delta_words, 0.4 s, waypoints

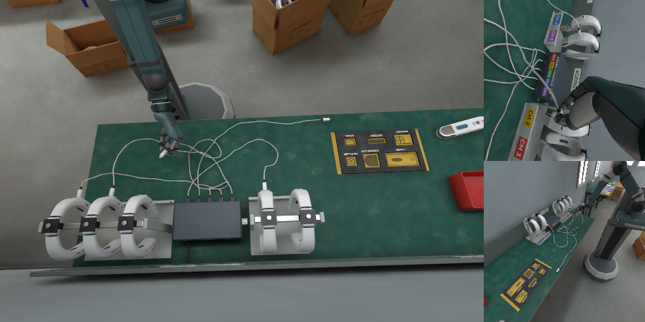R -288 787 317, -47 70 -55, 76 0 -65, 2, tips 13 34 124, 16 58 125, 7 45 64. Base. Camera 989, -3 94 33, 100 3 0

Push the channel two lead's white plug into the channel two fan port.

R right 1 close 2t501507498i501494498m500500499 B501500501
